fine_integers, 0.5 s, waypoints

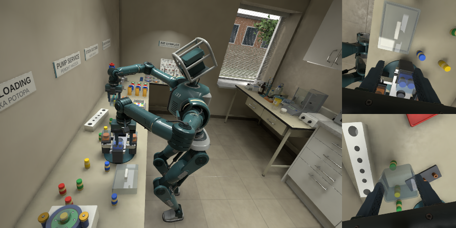R 542 -170 214, 0 0 -100, -100 0 0, 58. L 400 311 220, -1 -1 -100, 100 3 -1, 54. Base. Camera 303 968 762, -15 -87 -48, -99 9 14
54227,-17003,21378,22165,-22252,-41,5835,39952,31064,21968,-21861,-22553,143,5438,0,0,0

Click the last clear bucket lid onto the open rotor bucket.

50287,-5580,21378,22118,-22343,38,5137,40727,35009,21568,-21929,-22509,159,5438,9,8,1
